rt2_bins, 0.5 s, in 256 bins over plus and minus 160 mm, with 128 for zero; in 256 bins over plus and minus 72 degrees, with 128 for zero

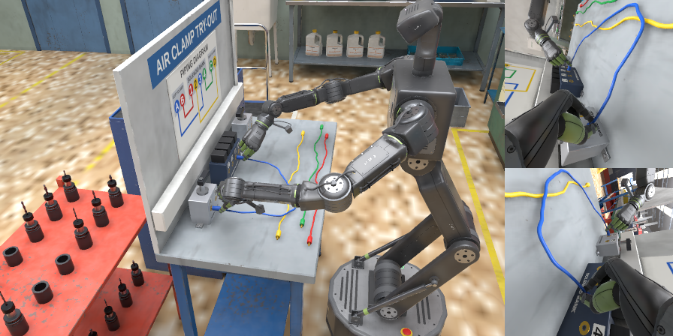R 629 -20 60, 55 2 -83, -2 100 1, 0, tips 17 35 125, 17 52 126, 6 44 69, -9 40 61, -21 40 55. L 627 310 60, 54 -5 -84, 7 100 -1, 0, tips 17 -38 124, 17 -54 126, 7 -44 65, -10 -41 58, -21 -40 53. Base. Camera 222 1417 996, 21 -81 -55, -97 -23 -4

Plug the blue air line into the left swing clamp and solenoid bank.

0 135 127 129 128 127 127 254 128 128 128 128 128 128 128 128 125 127 129 126 128 129 126 134 128 129 128 127 128 255 128 128 128 128 128 128 128 127 126 128 127 127 128 127 126 128 128 128
